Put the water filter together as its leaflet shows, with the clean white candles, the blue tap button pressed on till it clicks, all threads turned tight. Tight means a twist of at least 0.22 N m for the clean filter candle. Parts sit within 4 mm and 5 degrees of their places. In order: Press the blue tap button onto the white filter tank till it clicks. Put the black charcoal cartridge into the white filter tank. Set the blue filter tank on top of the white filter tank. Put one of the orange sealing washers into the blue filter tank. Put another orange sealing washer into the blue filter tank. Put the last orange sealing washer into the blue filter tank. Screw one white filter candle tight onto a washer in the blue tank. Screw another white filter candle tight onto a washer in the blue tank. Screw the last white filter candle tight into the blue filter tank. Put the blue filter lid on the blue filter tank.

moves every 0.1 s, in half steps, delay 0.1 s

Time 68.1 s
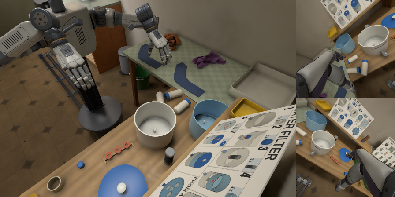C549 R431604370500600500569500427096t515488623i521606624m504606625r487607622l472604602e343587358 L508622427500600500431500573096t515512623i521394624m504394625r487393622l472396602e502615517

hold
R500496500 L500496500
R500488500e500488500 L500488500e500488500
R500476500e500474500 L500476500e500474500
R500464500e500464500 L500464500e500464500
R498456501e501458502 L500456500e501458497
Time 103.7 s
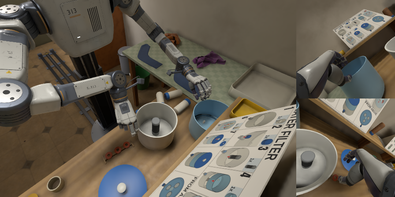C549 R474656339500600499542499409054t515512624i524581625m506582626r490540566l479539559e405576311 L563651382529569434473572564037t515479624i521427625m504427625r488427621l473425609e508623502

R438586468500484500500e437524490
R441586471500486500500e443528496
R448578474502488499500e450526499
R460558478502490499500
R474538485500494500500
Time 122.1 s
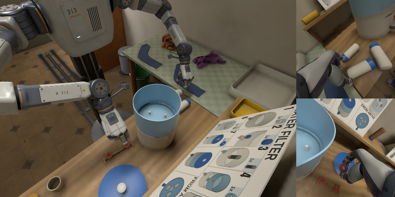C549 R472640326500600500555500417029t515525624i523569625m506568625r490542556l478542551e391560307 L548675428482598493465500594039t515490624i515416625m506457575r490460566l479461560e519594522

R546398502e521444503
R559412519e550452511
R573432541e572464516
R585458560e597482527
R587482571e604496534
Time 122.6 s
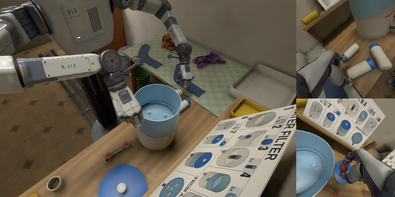C549 R489619334500600500555500417029t515525624i523569625m506568625r490543555l478542551e407549310 L547675428482598493465500594039t515490624i515416625m506457575r490460566l479461560e519594523

R586498576e605502543
R584500577e603506551
R580500575e592510553
R574500569e582506555
R555500550
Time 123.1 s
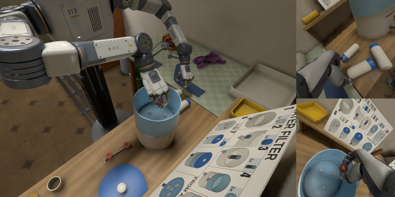C549 R511619354499600500555500416029t515525624i523569625m506568625r490543555l478542551e434551324 L548675428482598493465500594039t515490624i515416625m506457575r490460566l479461560e519594522

R537500533
R521500518
R511500510
hold
hold
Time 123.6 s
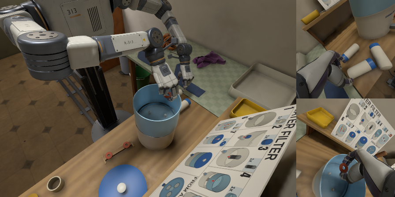C549 R517619359500600500555500417029t515525624i523569625m506568625r490543555l478542551e440552329 L547675428482598493465500594039t515490624i515416625m506457575r490460566l479461560e519594522

hold
R501524502
R501552502
R501576502
R500590500e511546510
R500594500e509548511
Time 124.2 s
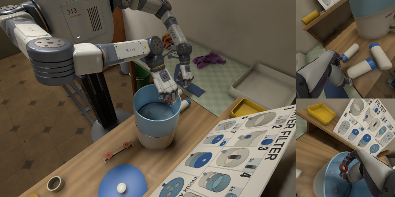C549 R517631360500600500555500417029t515525624i523569625m506568625r490543555l478542551e442560331 L548675428482598493465500594039t515490624i515416625m506457575r490460566l479461560e519594523

R500590500e507552512
R500576500e504544510
R500558500e504536510
R500536500e501524506
R500522500e503510505
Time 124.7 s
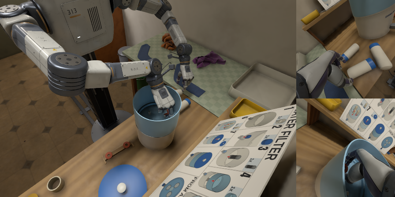C549 R517652360500600500555500417029t515525624i523569625m506568625r490543555l478542551e443571333 L548675428482598493465500594039t515490624i515416625m506457575r490460566l479461560e519594522

R498518501e503512505
R500516500e498510501
R500518500
R500518500
R502512499
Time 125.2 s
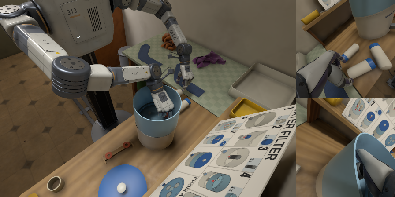C549 R517657360500600500555500417029t515525624i523569625m506568625r490543555l478542551e443574334 L547675428482598493465500594039t515490624i515416625m506457575r490460566l479461560e519594523

hold
hold
Rt500509498i500496499m500496499
Rt500503500i500499500m500499500
Rt500499500i500501500m500501500
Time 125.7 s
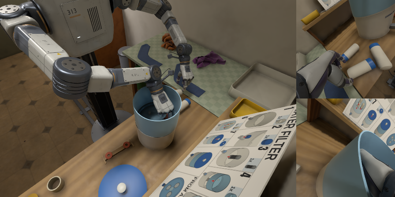C549 R517658359500600500555500417030t515524624i524569625m506568625r490543555l478542551e443574334 L547675428482598493465500594039t515490624i515416625m506457575r490460566l479461560e519594523

R501498502t500497500i500503500m500503500
R501480502t500495500i500505500m500505500
R500458500t500493500i500507500m500508500r500498504l500498504
R499436498t500496500i500505500m500506500l500499503e497456488
R499418498m500503500r500498507l501498505
